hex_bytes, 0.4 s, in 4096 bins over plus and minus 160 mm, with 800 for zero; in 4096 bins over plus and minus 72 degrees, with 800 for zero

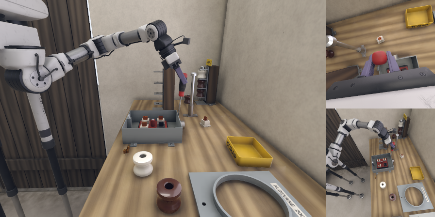R 88 113 694, 51 86 2, 4 0 -100, 32. Base. Camera 330, 0 33 94, 100 -1 0

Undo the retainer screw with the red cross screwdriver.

7947FE7B7804641800BC3800800800
